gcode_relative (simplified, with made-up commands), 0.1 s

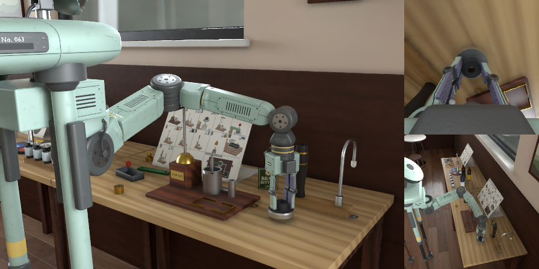R 684 -290 55, 0 0 -100, -87 50 0, 38. Base. Camera -337 -817 522, 76 61 -23, 62 -78 -2

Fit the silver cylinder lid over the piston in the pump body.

G91 G1 X1.8 Y11.8 Z11.1 A0.0 B-0.1 C1.3 S28.6
